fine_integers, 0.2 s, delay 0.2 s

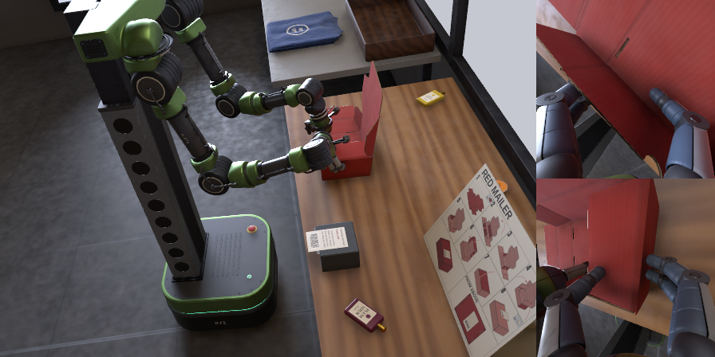R 553 -125 84, 31 45 -84, 18 -89 -42, 56, tips 0 -37 145, 12 36 146, -12 36 147. L 501 46 37, -10 41 -90, 55 -73 -40, 70, tips 0 43 146, 12 -44 147, -12 -44 146. Base. Camera 518 -1466 1235, -11 74 -67, 99 2 -15
55267,-12483,8411,-26373,-1388,-4783,5618,0,-3740,14522,1152,3613,14648,-1151,3563,14664,50114,4556,3693,-25753,-8140,-354,6969,0,4268,14558,1151,-4438,14658,-1151,-4384,14644,0,0,0

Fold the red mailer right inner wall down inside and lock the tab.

55448,-12490,8233,-26480,-1375,-4835,5377,0,-3496,14580,1152,3405,14649,-1151,3358,14665,50010,4753,2660,-25471,-8004,-178,9310,0,6572,14355,1151,-4424,14652,-1151,-4396,14662,0,-23,-2
